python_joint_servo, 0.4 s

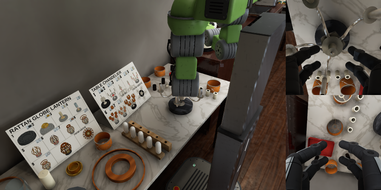R joints 41 -10 89 35 117 151 -27, 409 -485 322, 0 0 -100, -23 97 0, 22, tips 18 -19 147, 18 19 147, -18 19 147, -18 -19 147. L joints -58 -9 55 66 118 149 -6, 308 -152 225, 2 2 -100, 100 -5 2, 54, tips 18 36 147, 18 -34 146, -18 -34 147, -18 34 146. Torso joints 822. Base. Camera -269 807 923, 56 -58 -58, -75 -65 -8
right.servo_j([0.714, -0.183, 1.553, 0.616, 2.046, 2.634, -0.466])
right.gripper.move(0.022)
right.move_thumb(0.018, -0.019, 0.147)
right.move_index(0.018, 0.019, 0.147)
right.move_middle(-0.018, 0.019, 0.147)
right.move_ring(-0.018, -0.019, 0.147)
left.servo_j([-1.009, -0.155, 0.964, 1.159, 2.055, 2.593, -0.109])
left.gripper.move(0.054)
left.move_thumb(0.018, 0.036, 0.147)
left.move_index(0.018, -0.034, 0.146)
left.move_middle(-0.018, -0.034, 0.147)
left.move_ring(-0.018, 0.034, 0.146)
torso.move(0.822)
base.move(0.000, 0.000, 0.000)

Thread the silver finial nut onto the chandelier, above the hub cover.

right.servo_j([0.541, -0.249, 1.445, 0.697, 2.220, 2.421, -0.722])
right.move_thumb(0.018, -0.020, 0.146)
left.servo_j([-0.838, -0.353, 1.198, 1.161, 1.968, 2.693, -0.366])
left.gripper.move(0.101)
left.move_thumb(0.018, 0.058, 0.147)
left.move_index(0.018, -0.058, 0.146)
left.move_middle(-0.018, -0.058, 0.147)
left.move_ring(-0.018, 0.058, 0.146)
